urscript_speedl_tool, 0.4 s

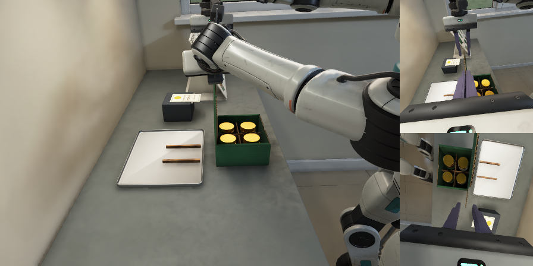R 30 299 914, 0 100 -9, -100 1 4, 36. L 27 251 722, 4 49 87, 100 -4 -2, 2. Base. Camera 523, -2 51 86, 100 5 0

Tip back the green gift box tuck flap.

speedl(in_tool([0.000, 0.000, 0.000, 0.00, 0.00, 0.00]), a=5) # right
rq_move(184) # right
speedl(in_tool([0.002, -0.004, -0.001, 0.00, 0.00, 0.00]), a=5) # left
rq_move(254) # left
set_base([0.000, 0.000, 0.000])
